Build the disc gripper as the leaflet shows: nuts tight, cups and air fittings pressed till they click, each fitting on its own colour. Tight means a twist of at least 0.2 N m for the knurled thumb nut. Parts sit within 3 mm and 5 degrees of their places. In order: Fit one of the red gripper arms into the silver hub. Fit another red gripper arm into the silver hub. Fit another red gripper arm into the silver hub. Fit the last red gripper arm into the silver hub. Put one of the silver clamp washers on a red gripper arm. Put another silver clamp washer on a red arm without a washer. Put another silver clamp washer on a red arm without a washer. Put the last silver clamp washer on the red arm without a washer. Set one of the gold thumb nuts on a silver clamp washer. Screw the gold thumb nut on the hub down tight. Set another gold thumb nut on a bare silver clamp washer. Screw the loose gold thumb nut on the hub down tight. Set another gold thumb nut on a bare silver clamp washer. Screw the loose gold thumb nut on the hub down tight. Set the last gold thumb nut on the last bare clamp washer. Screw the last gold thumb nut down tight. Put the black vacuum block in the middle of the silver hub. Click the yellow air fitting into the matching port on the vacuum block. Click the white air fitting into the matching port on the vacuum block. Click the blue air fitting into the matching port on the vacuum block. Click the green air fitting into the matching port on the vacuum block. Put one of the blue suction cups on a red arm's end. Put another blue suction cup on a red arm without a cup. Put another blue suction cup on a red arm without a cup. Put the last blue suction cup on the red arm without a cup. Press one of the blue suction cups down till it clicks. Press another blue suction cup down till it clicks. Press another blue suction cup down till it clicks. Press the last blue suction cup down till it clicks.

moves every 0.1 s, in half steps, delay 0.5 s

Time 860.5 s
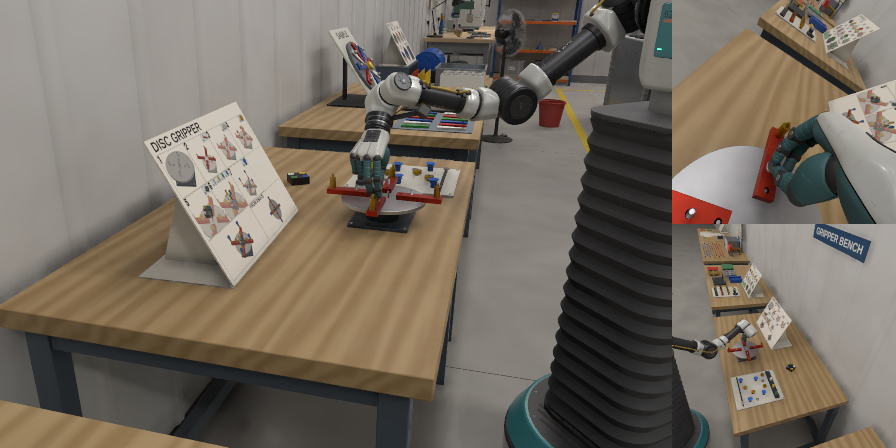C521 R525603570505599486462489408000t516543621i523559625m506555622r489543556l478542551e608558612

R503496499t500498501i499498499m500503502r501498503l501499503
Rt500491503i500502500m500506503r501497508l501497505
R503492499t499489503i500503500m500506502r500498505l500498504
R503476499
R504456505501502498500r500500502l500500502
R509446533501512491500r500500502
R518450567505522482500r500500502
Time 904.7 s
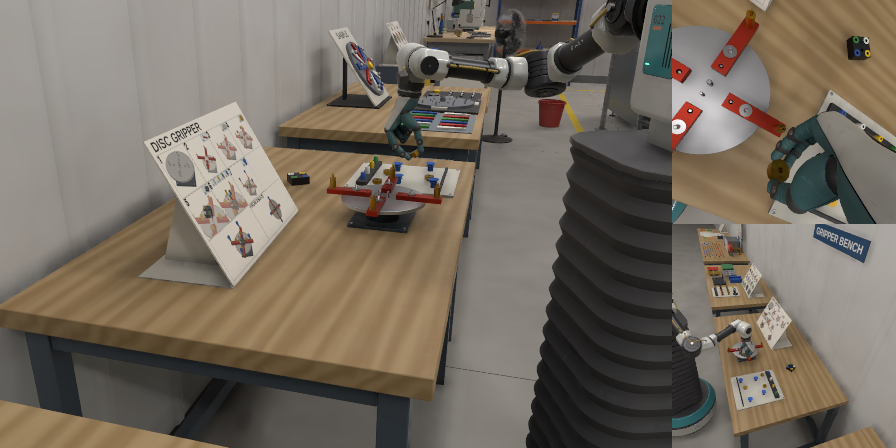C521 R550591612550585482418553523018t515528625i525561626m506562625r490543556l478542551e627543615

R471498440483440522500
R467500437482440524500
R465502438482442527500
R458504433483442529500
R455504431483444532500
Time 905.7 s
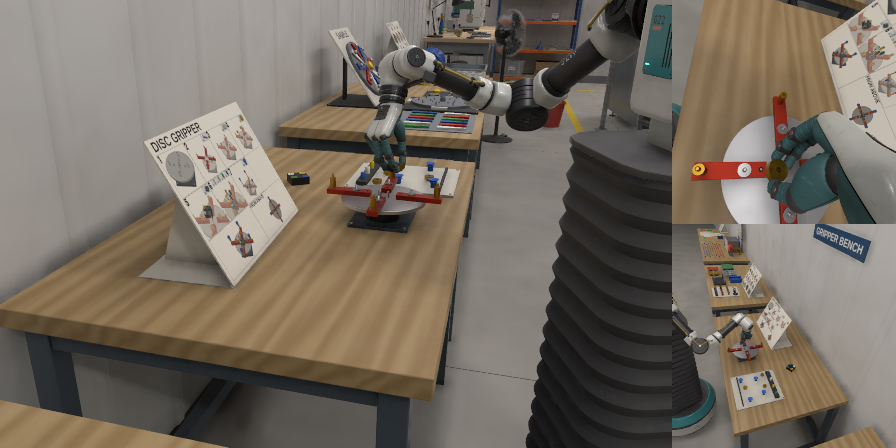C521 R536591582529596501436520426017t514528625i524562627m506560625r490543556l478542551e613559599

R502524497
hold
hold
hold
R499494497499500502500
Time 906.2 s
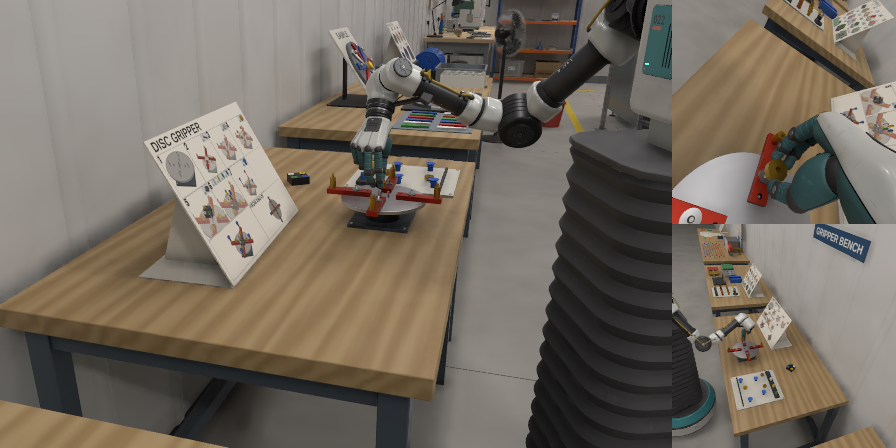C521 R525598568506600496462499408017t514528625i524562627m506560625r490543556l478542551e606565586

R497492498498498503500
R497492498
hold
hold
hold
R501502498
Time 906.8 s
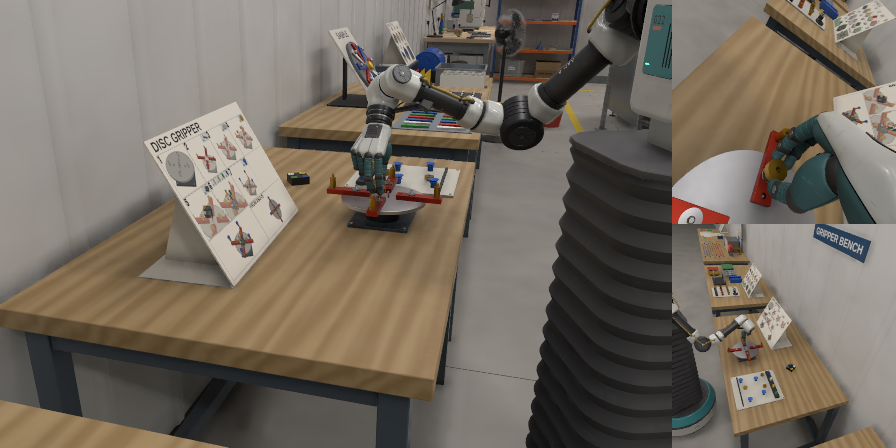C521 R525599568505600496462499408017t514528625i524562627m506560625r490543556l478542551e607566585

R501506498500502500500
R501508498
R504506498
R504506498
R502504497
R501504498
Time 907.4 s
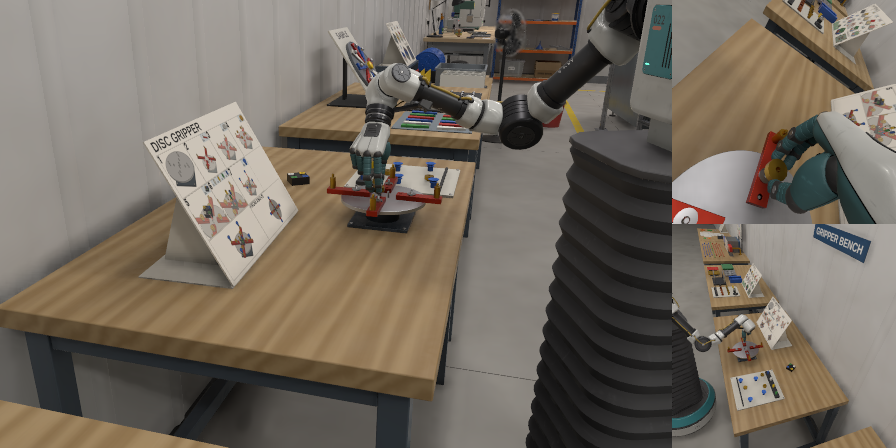C521 R525599568504600495462497407017t514528625i524562627m506560625r490543556l478542551e606566585

R501502498
hold
hold
R502500497505524503500t503516496i498488496
R505500496512552508500m500498499
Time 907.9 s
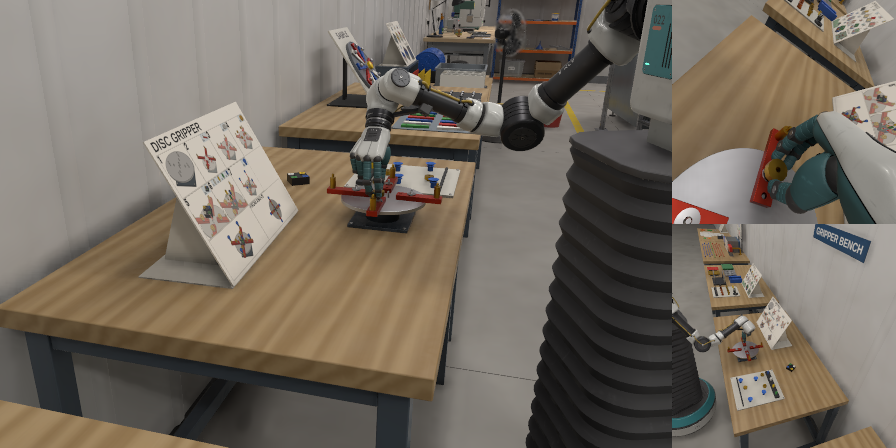C521 R525602568504600495462497408017t514528625i524562627m506560625r490543556l478542551e607567585

R505500496510584507500t503516495i498488496
R504500498505602503500
R503500499502612501500t505516495
R504498498500612500500m500497499
R504498498500612500500
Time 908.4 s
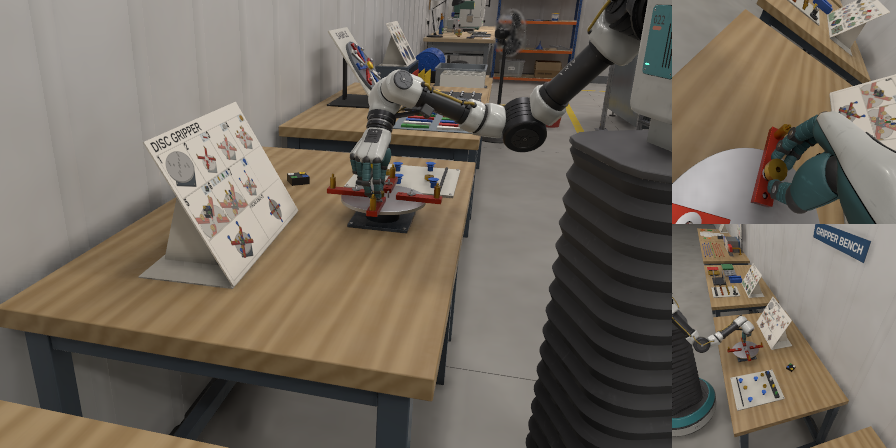C521 R525602568503600497453499412017t514528625i524562626m506560625r490543556l478542551e608567585

R504500498500612500500
R504500498502616501500
R505498496503620499500
R503498495501620498500t507516496i497488496m500496498
R503500495501622498500
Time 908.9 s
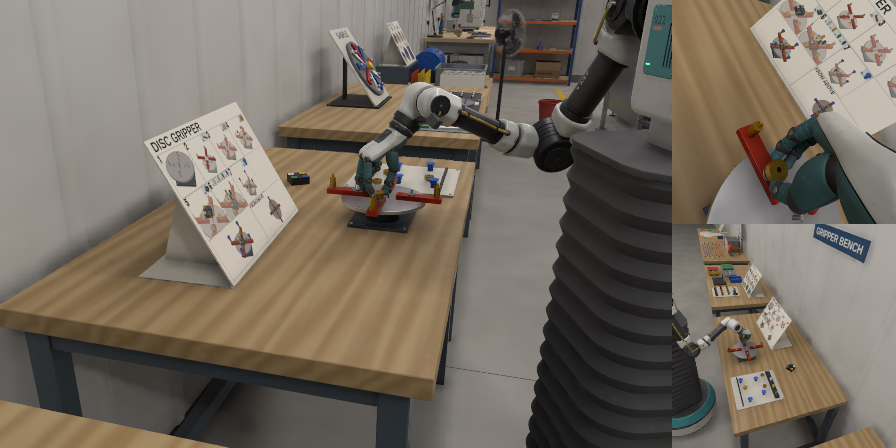C521 R525602568500600499402500478017t513529624i525561626m506561625r490543556l478542551e623577578

R503500495501624498500
R502498494501624498500
R502498494501618498500
R502498494501606498500
R501498496501578498500
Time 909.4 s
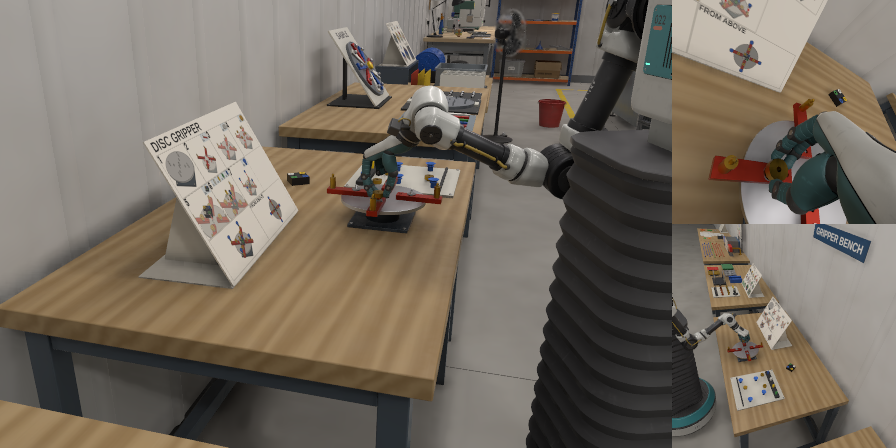C521 R526602568500600499428501569017t513529624i524562626m506561625r490543556l478542551e619584548

R501498496501542498500
hold
hold
hold
R498498496500496500500t502508498i499493498m500499499
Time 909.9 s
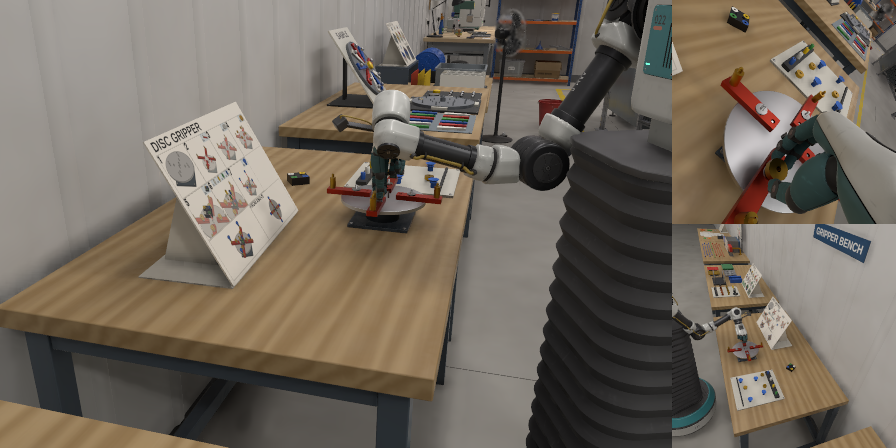C521 R526602568500600500515500599017t514529624i524562626m506560625r490543556l478542551e601576536

R495498497500490500500t499500500i500499500m500499500
R497498498499472502500t500498500i500502500m500502500
R497498498499450502500t501495500i500504500m500504500
R499498497500418500500t501493500i499509499m500507500r500499502l500499501
R499498497500392500500t501496500m500507500r500496504l500500503
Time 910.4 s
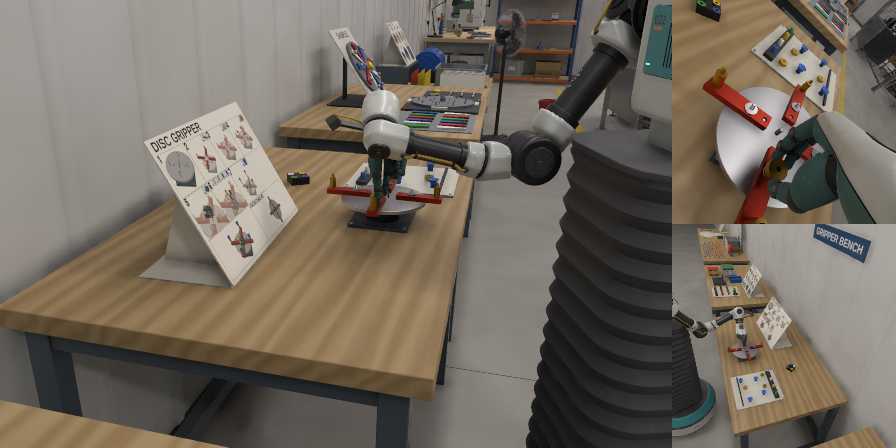C521 R526602568500600500526500597017t515529624i524562626m506561625r490543556l478542551e597574536

R503496499500378500500t500499500i499503499m500505500r500499505l500499504
R504496501500372500500i500499500m500502500r500499503
R503496499501376503500t500501500i500498500m500499500r500501504l501498505
R501496498499380502500l501498503
R501496498499382502500m500499500r500501503l501499503
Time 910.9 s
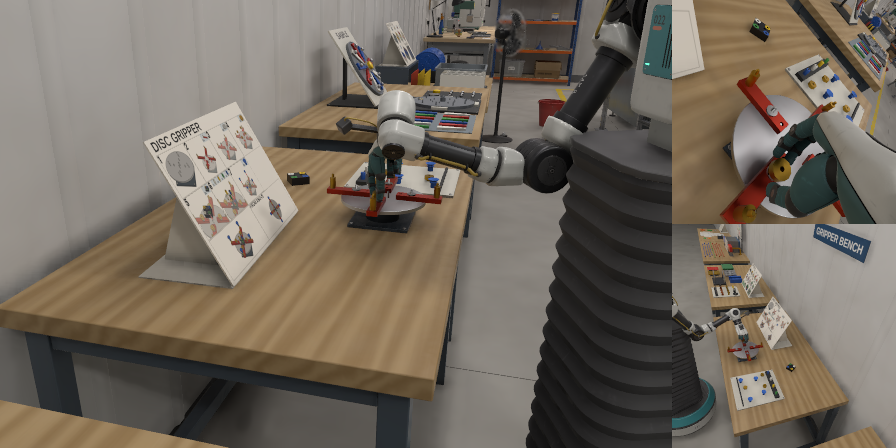C521 R525603567501600500484500599030t515523625i524570626m506568625r490542557l478541552e604578536

R501496498500386500500i500499500r500500502
R502496497500390500500l500500501
R502496497498390499500r500499501l500500501
R501496498497388501500r500499501
R500496500496386499500
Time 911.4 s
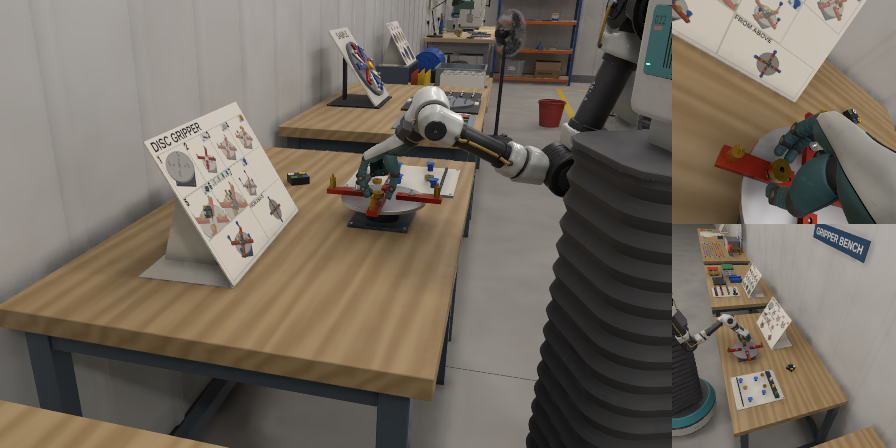C521 R525603568501600500406501535031t515524624i524570626m506570625r490541563l479539558e621584552

R500496500498382499500
R500496500498380499500
R501496498498382499500
R501494498497390498500
R502494497499406497500
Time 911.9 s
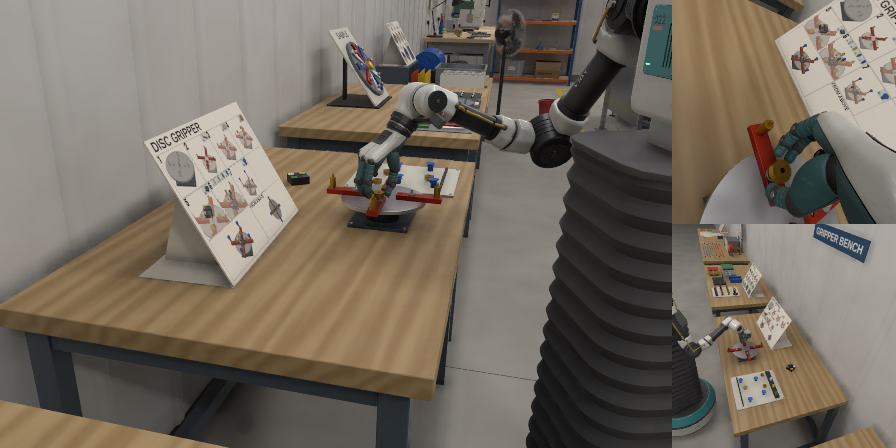C521 R526603567500600501417501444031t515524624i524569626m506569625r490540565l479539560e622576581

R502494497499440497500
R504494498
hold
hold
hold
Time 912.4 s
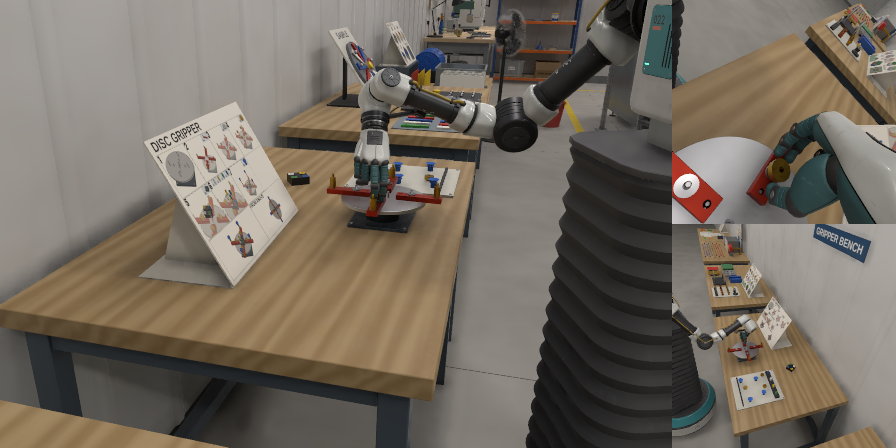C521 R525603568499600500499500400031t515524625i524569626m506569625r490540566l479539560e602566580

hold
Rt500505500i500494500m500495500
hold
Rt500505500i500493500m500495500
R503496499502502501500t500500499i500493500m500495500
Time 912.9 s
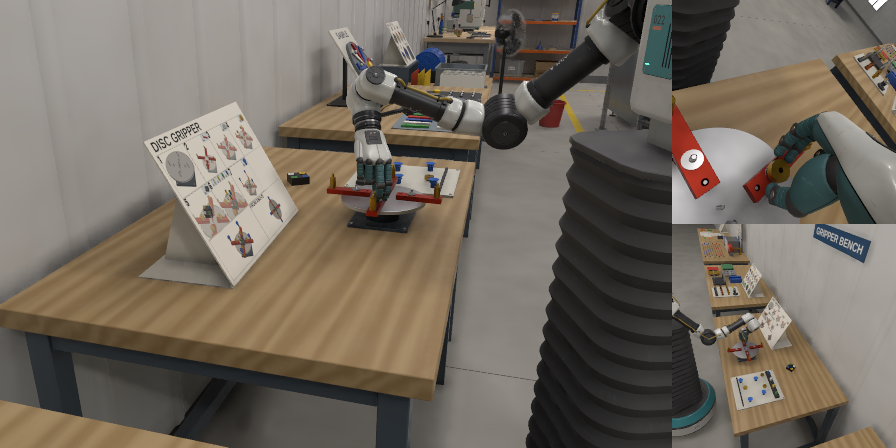C521 R526602568500600500517500402031t515524624i524569626m506569625r490540566l479539560e594564576

R503496499502504501500i500498499m500495500
R501496498500510500500t500502500i500497499m500500499
R501496498500526500500t501509499i499495499m500499499l500500499
R502496501500548500500t501514497i499493498m500496498r500500497l501500497
R503498499502580501500t501514496i498492497m500495498
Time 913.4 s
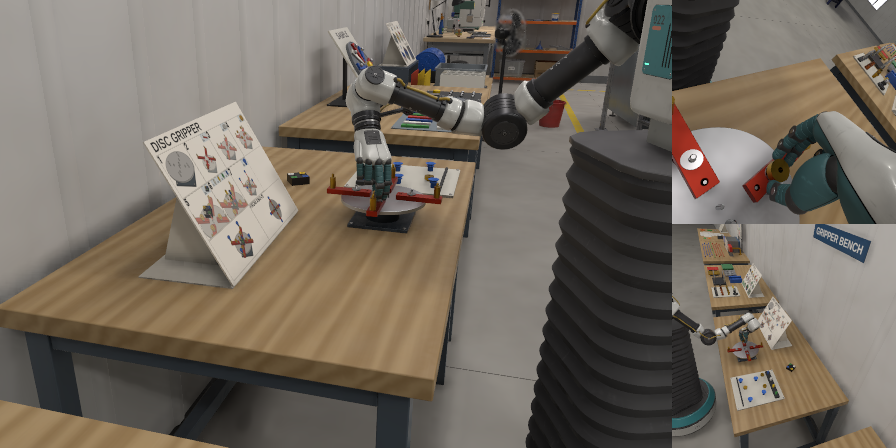C521 R525602568500600500517500401022t515527625i524563626m506564625r490540566l479539560e594564575

R503498499500604500500t502514496i498491497m500494498r500500497l501501497
R502496497499618502500i498490497m500493498r500500497l501500497
R502496497499620502500l500500498
R502496497501618503500t503513497r500500497l500500498
R502498497502616501500
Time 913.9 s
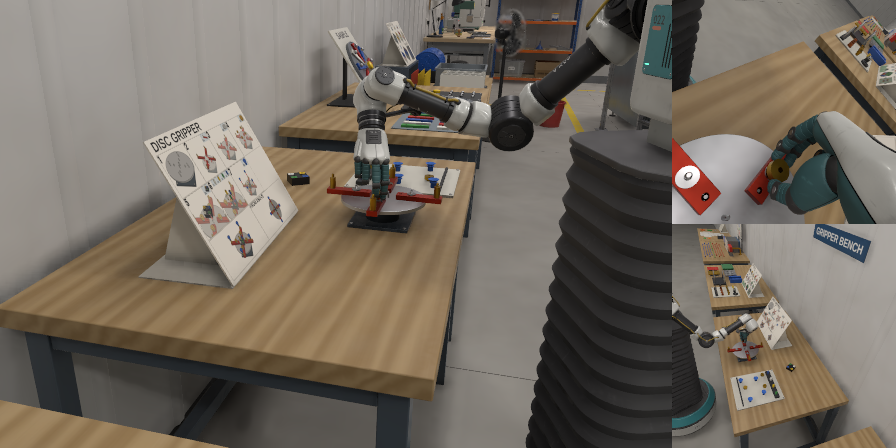C521 R525602568500600501494501400019t514529624i524562626m506563625r490540564l479539558e599565579

R502496497502616501500t504513496r500501497l500501498
R502496497502612501500
R502496497502614501500
R501496498501616498500t505513497m499493497r499501498l500501498
R502496497501620498500
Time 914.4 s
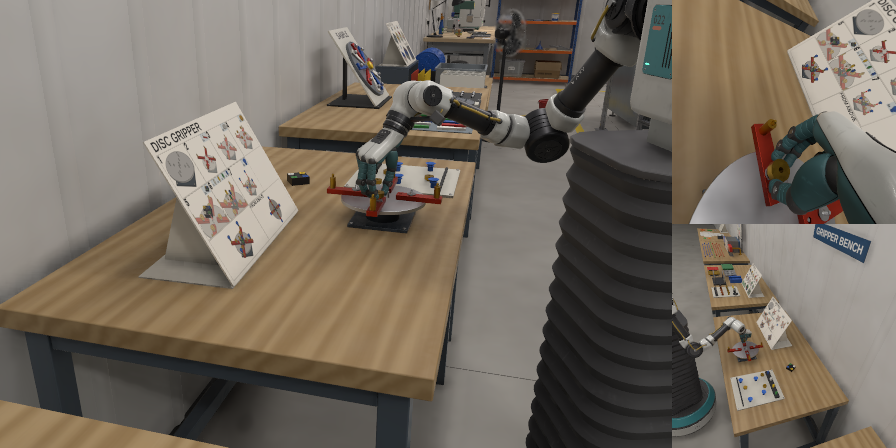C521 R526602568501600500413501450018t513529624i525562626m506563625r490540560l479540554e620573584

R501498496501622498500
R501498496503628499500t503514496m500495498r500502499l500501500
R501496496502628497500
R501496496502624497500
R501496496501614498500
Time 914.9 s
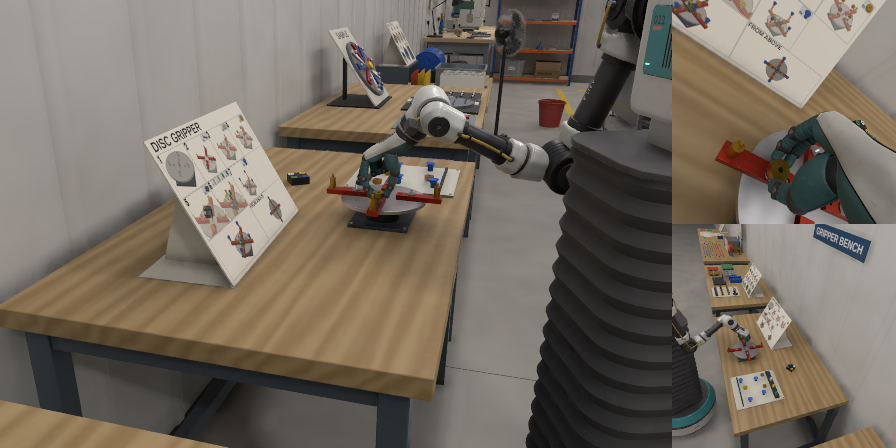C521 R525603568500600499410501543018t515529624i525562626m506562625r490541557l478541551e623584556

R501496496501592498500
R501496496501554498500
hold
hold
R502496497498498499500t504512497i498491497
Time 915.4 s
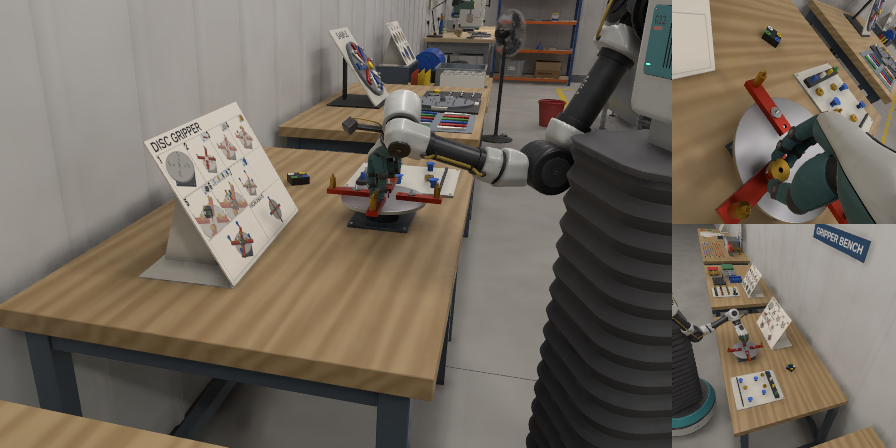C521 R526603568500600499493501600018t514529624i524562626m506562625r490543556l478542551e606579537

R501496496498492499500t502506499i499496499m500498499
R501496496500472500500t500499500i500501500m500501500
R501496496500450500500t500498500i500503500m500503500
R502496497500418500500t500495500i500504500m500504500
R501498498500392500500t500494500i499508499m500505500r500499502l500499501
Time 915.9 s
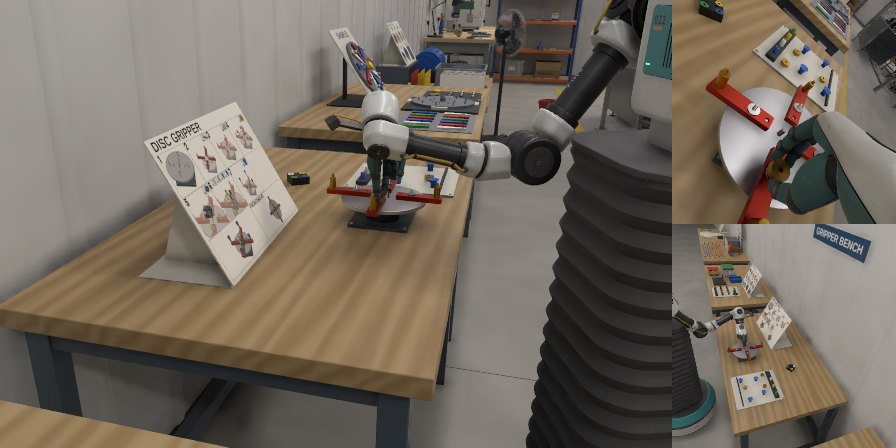C521 R526603568500600500525500597018t514529624i524562626m506562625r490543556l478542551e597573536

R503498499502376501500t501497500i499506499m501505500r500498506l501498505
R503496499502374501500t501500500i500503500m501502500r500499504l500499503
R503496499502376501500r500497504l501498505
R503496499500376500500i500499500r500498504l500500503
R502496497500382500500
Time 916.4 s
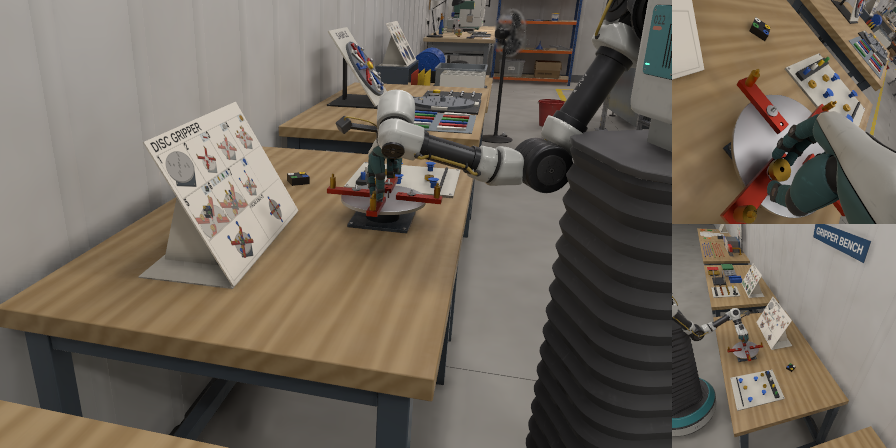C521 R525603567500600499484501599026t514525624i524566626m506567625r490543556l478542551e604577536

R502496497500384500500l500500502
R501498496497388501500r500500502l501499502
R501498498497390501500
R501496498498388499500r500501501
R501496498498384499500r500501501
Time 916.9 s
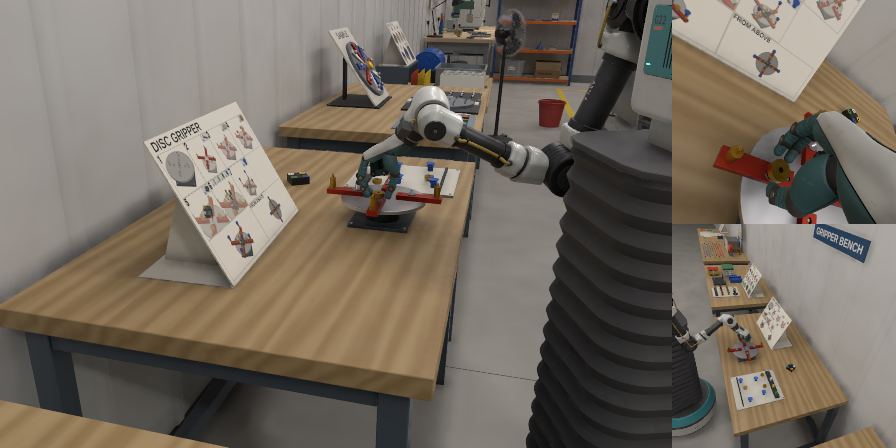C521 R526603568501600501406501535030t515524624i524570625m506570625r490539563l478540557e621584552

R501496498497380498500
R500496500497380498500
R500494500498380499500
R501496498498390499500
R502494497498406499500
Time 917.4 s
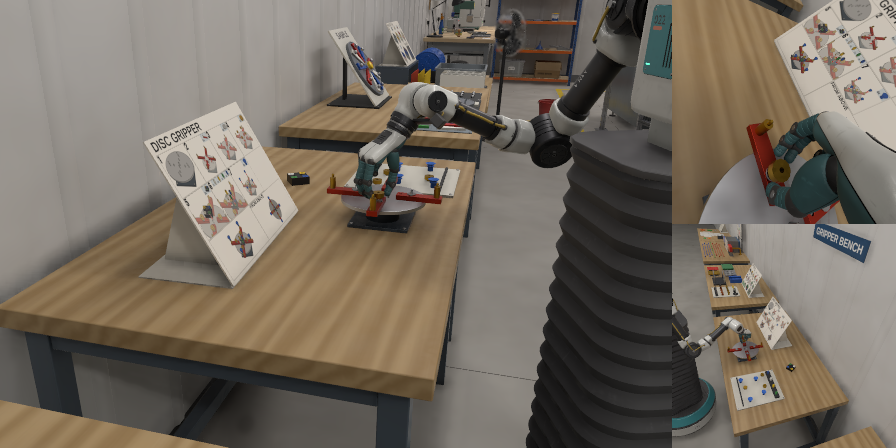C521 R526603567500600502417501444030t515524624i524569625m506570625r490540565l479539559e622576581

R502494497499440497500
hold
hold
hold
hold
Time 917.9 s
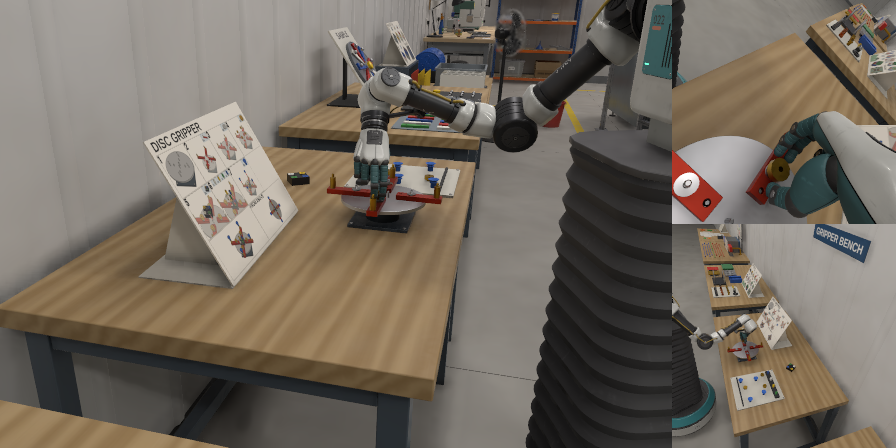C521 R525603568499600501500501400030t515524624i524569625m506570625r490540566l479539559e602566580

hold
R503498499
hold
hold
hold
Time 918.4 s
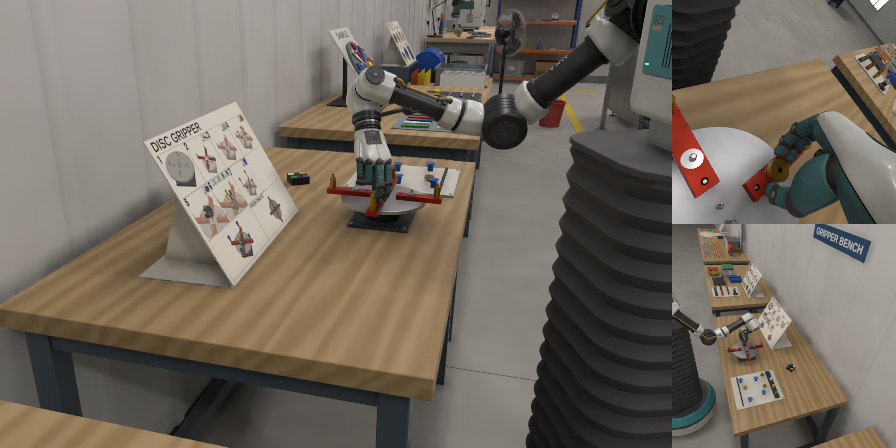C521 R525602568500600500518500402030t515524624i524569625m506570625r490540566l479539559e594564575

R504496498t500505500i500495500m500495500
R504494498
R504494498499502502500i500495500m500495500
Rt500499500i500495500m500495500
R502496497500504500500i500495500m500495500
R502496497500508500500i500495500m500501500
R501498498500526500500t501507499i499499499m500498499
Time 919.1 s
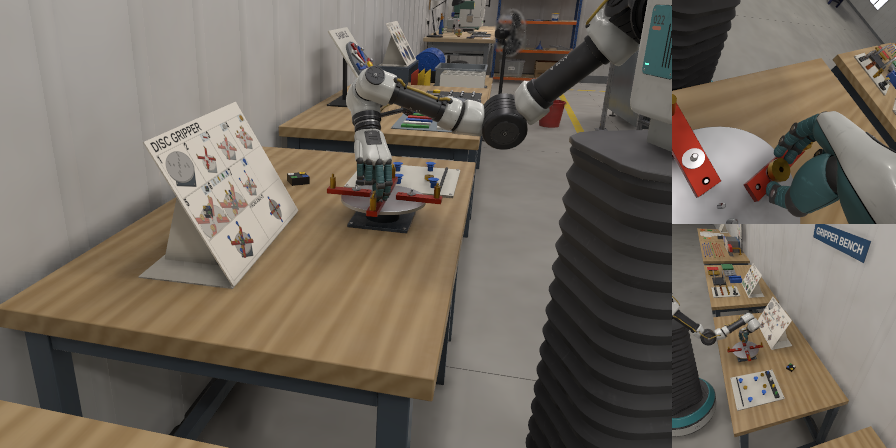C521 R526603568500600500518500402025t515526624i524567625m506567625r490540566l479539559e594564575

R502498501500548500500t501514497i499498499m500496498r500500497l500500498
R503498499502580501500
R503496499502604501500t501510498i499496499m499495498r500500497l501500497
R502496497499618502500t501510497i499494498m499493497r500500497
R502496497499620502500t502512497i499493498m499492497r500500497l501501498
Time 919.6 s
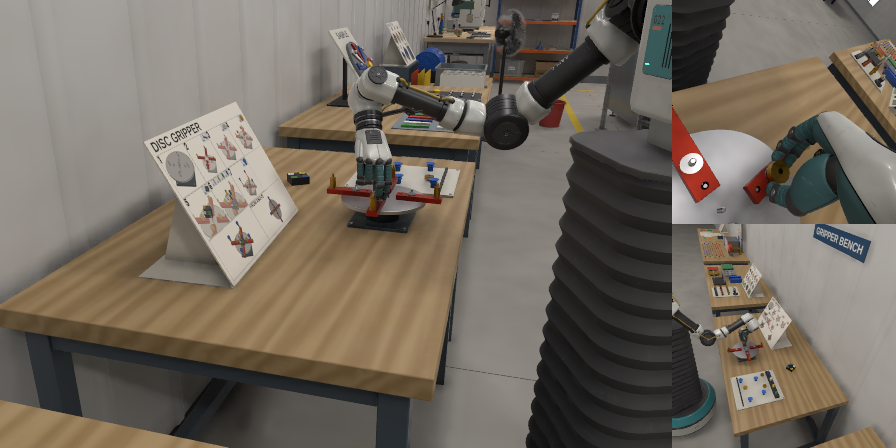C521 R526602567500600500513500401022t515525625i524561626m507564626r490540566l479539559e595564576

R501496498499618502500r500500497l500500498
R501496498502612501500m500492497r500500497l500500498
R501496498502612501500l500500498
R501496498502610501500r500501497l500501498
R501496498502612501500
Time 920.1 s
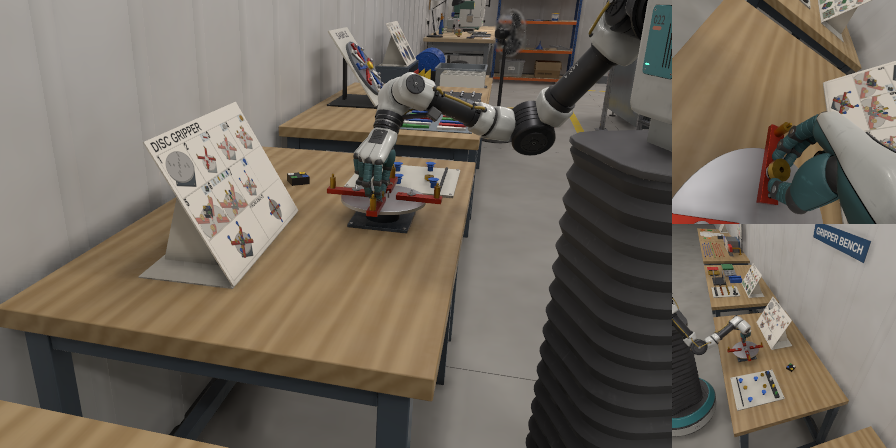C521 R526603568500600500440500420019t515529624i524562625m506564625r490540562l479539556e613569586

R501496498503614499500
R501496498502616497500t500512497r499501499l500501499
R503498499502618497500
R503498499501624498500
R504496498503628499500t500510497i499494498m499493497r500502499l500501499
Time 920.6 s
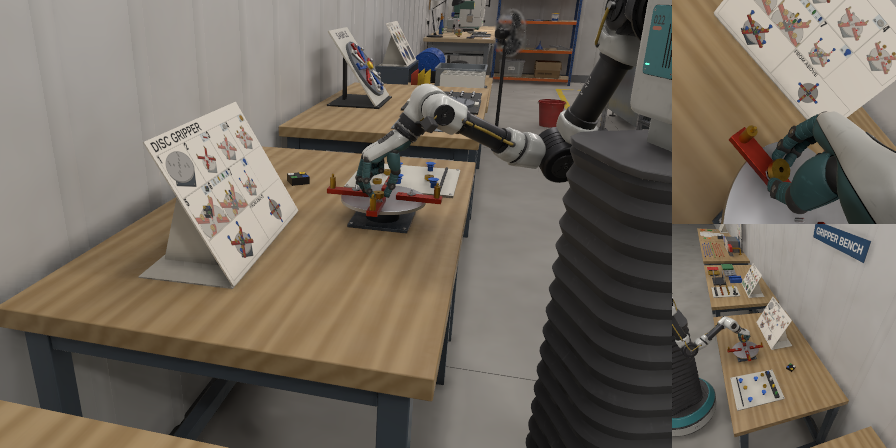C521 R526603568500600499400500503018t515529624i524562625m507564625r490540558l479540553e625581570

R504496498501624498500t500509498i499495499m499494498
R504496498501616498500t500511497i499494498
R504496498501598498500t500512497m500493498
R504496498501560498500t500513496m500492497
hold
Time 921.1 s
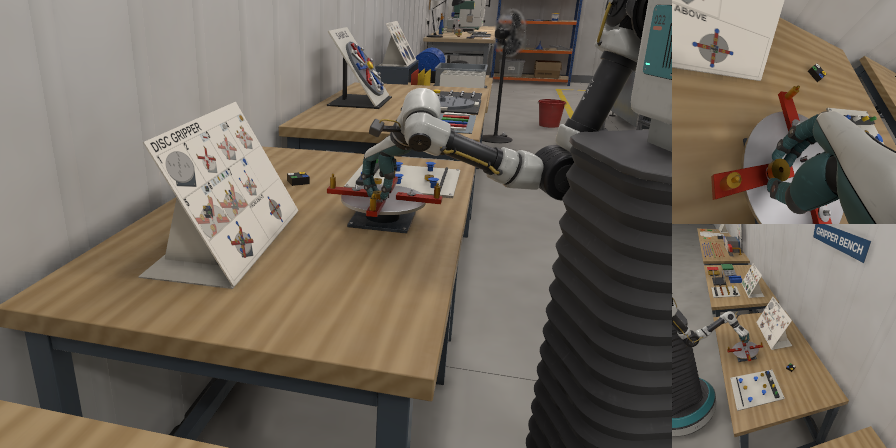C521 R526603568500600499450501586018t515529624i524562625m507563625r490542557l478541552e615583542

R504496498500504500500t500511497m500493497
Rt500513496
hold
Rt500507498i499497499m500496498
R504496498500494500500t500500501i499500500m499500500
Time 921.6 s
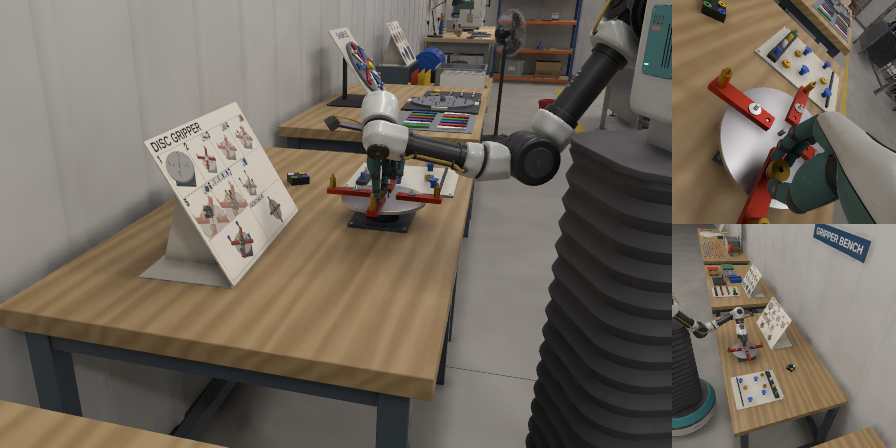C521 R525603568501600500525500597018t515529624i524562625m506563625r490543556l478542551e597574536

R504496498500480500500t500498500i500502500m500502500
R502496497500460500500t500496500i500504500m500504500
R502498497499432502500t499495499i500507500m500506500r500499502l500499501
R501498498499402502500r500497504l501498504
R503498499500382500500t500499500i500503500r500499505l500499503
R503494499502374501500t500501500r500499503l501498505
R501494498499374502500r500500502l500500503
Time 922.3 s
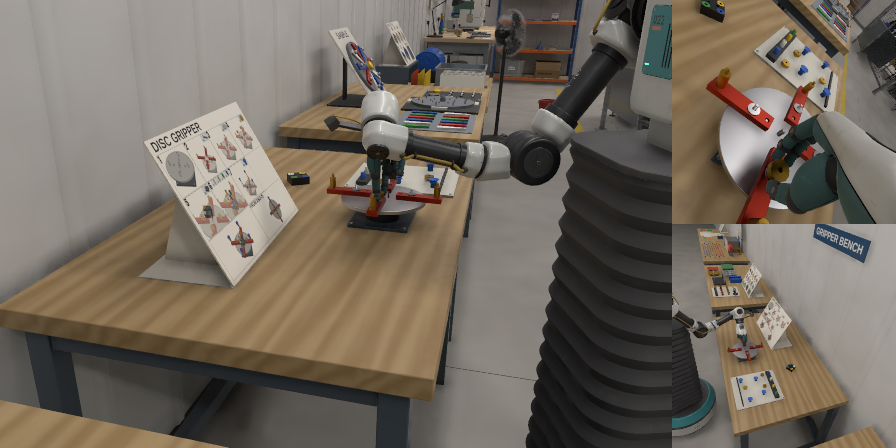C521 R526603568501600500522500598021t516527625i524563625m506564625r490543556l478542551e598574536

R501496498499376502500r500500502l500500503
R499496497499378502500r500500502l500500502
R499496497499384502500r500500502
R499494497499388502500r500500502
R502496497499390502500r500500502l501500501
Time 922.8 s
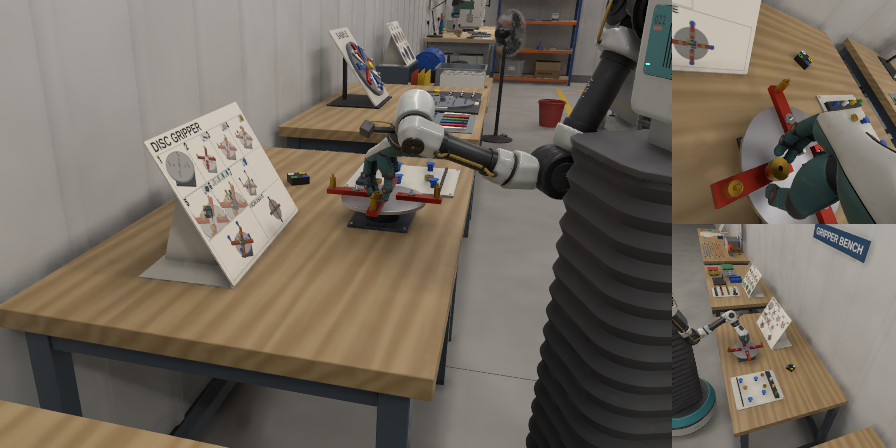C521 R526603568501600500445501583032t515523624i524570625m506570625r490541561l478540555e614582540

R502496497497388501500r500500502
R501496498497386501500
R498494499497382501500r500499501l500499501
R499494497498380499500
R499494497498378499500
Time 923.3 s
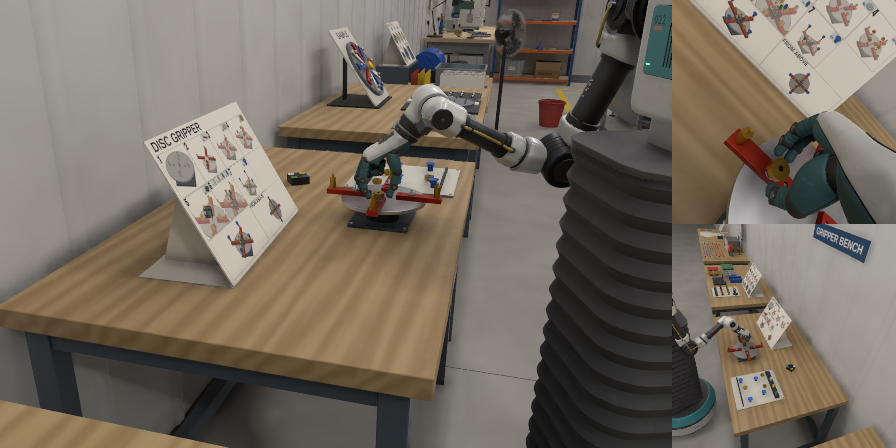C521 R526603568501600501400501497031t515524624i524570625m506570625r490541564l478540558e624582568

R498494496497384498500
R501494496497392498500
R501492496498422499500
R502492497498462499500
hold
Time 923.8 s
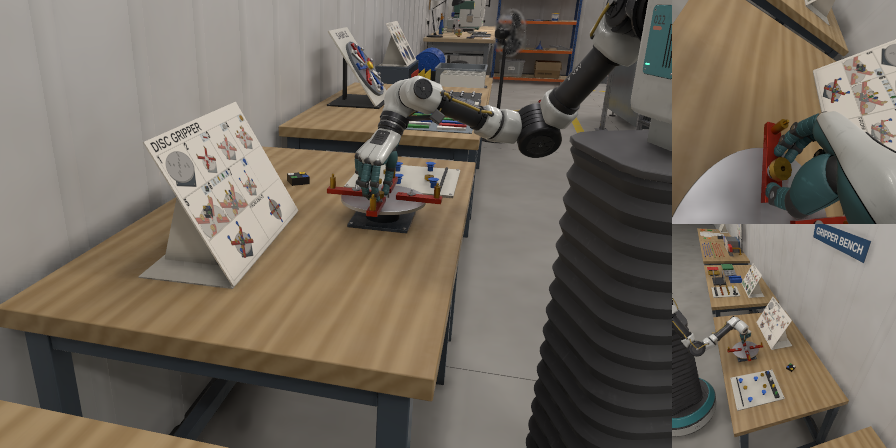C521 R526603568500600502446501416031t515524624i524570625m506570625r490540566l479539560e614570585

R506496499500498500500
R503496499
hold
Rt500504500i500495500m500495500
R499496497500502500500
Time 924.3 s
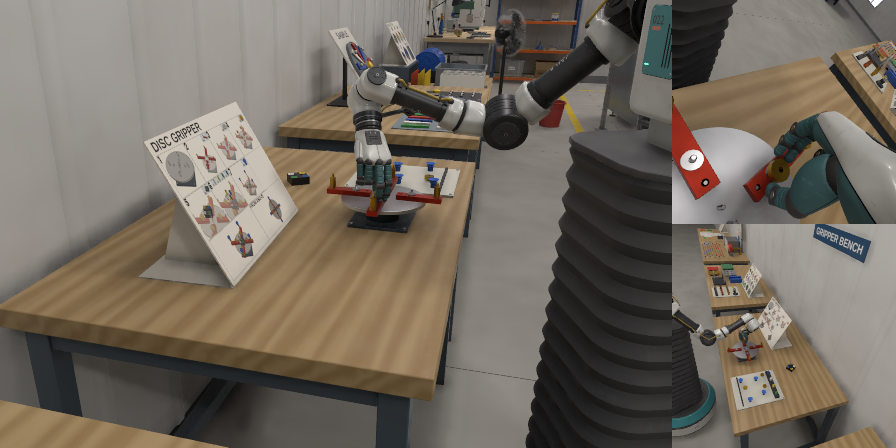C521 R525603568500600500517500401031t515524624i524570625m506570625r490540566l479539560e595564576

R499496497t500504500i500495500m500495500
R499496497500502500500t500503500i500495500m500494500
R501496498500502500500t500499500i500495500
R501498498500504500500i499500500m500494500
R501498498500510500500t500504499i499497499m500498499l500500499
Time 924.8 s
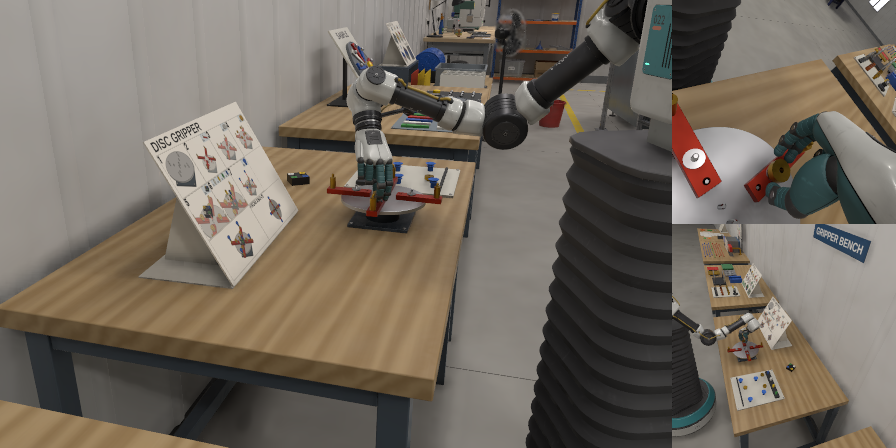C521 R526603568500600500518500402029t515524624i524569625m506569626r490540566l479539560e595564576

R503498499500528500500t501510498i499495498m500496497r500501498l501501498
R503496499502552501500t501513497i499493498m500495497r500500497l501500497
R503496499502584501500t501510498i499494498m500496498r500500497l501501497
R503496499500606500500t502511497i499494498m499495498r500500497
R504496498500618500500t502512497i499493498m499494498r500500497l501500498
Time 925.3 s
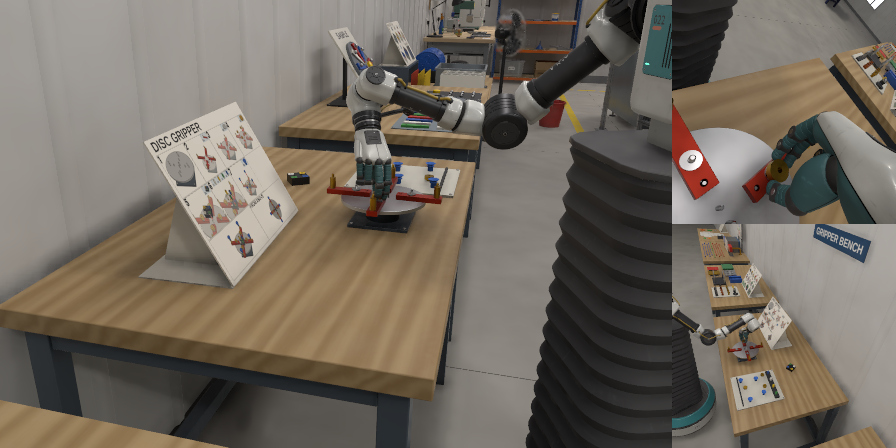C521 R525603567500600500516500401021t515526624i524563626m506562626r490540566l479539560e595564576

R504496498500620500500t502513497i499492498r500500497l500500498
R503496495499620502500t503512497r500500497l500500498
R502496494501620503500m500493497l500500498
R501496496501616503500r500501497l500501498
R501496496502612501500
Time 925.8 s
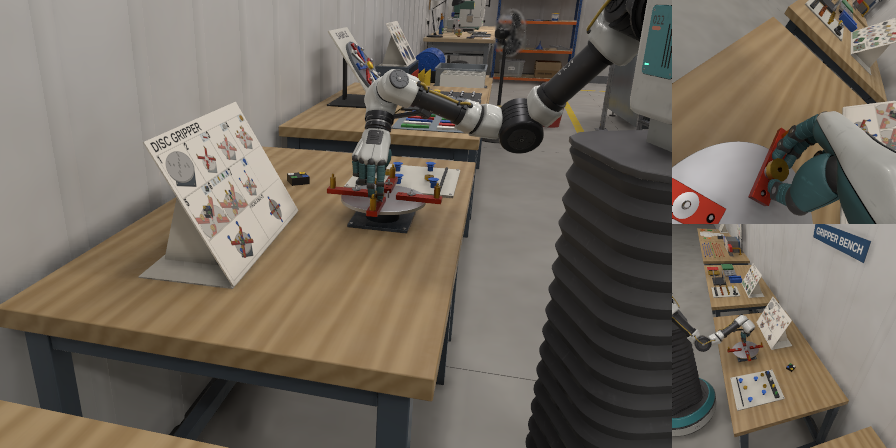C521 R525603568500600501465501406018t514529624i524563625m506561625r490540562l479540556e608568584

R501496496500612500500
R501496496500616500500t504513497r499501499l500501499
R501496496503620499500
R502496494503626499500
R500496493501628498500m500495498r500502499
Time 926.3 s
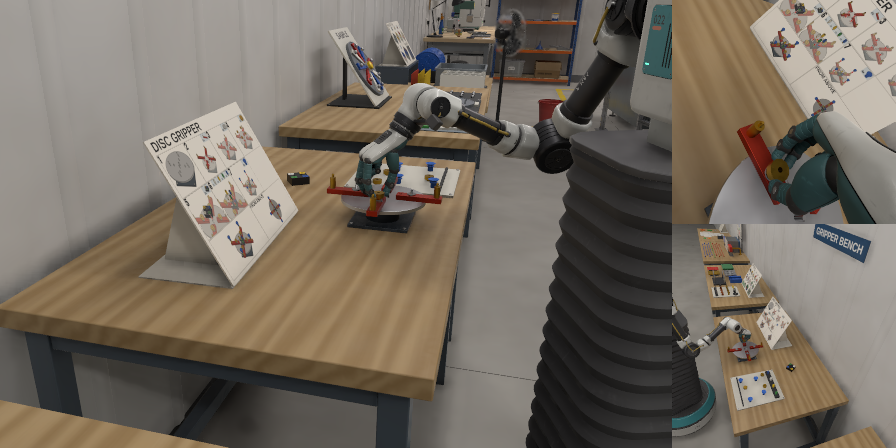C521 R525603568500600500402500480018t514529624i524562625m506561625r490540558l479540553e624579574

R499496494501628498500
R499496494501624498500
R499496494503614499500
R498496496503590499500t505513496i498492497l500500499
R498496496501550498500
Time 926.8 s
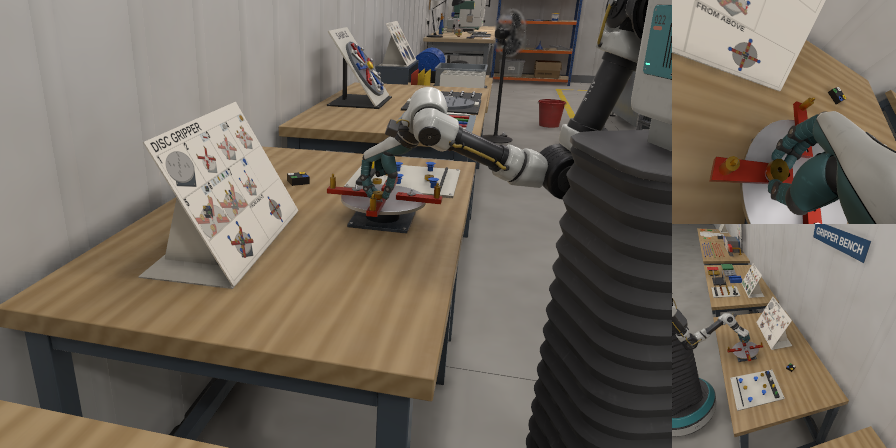C521 R526603568500600499429501571018t514529624i524562626m506561625r490542557l478542552e617584544

hold
hold
R499494497500496500500t505511497i499493498
R498494496500490500500t502505499i499497499m500498499
R498496496500472500500t500499500i500501500m500501500
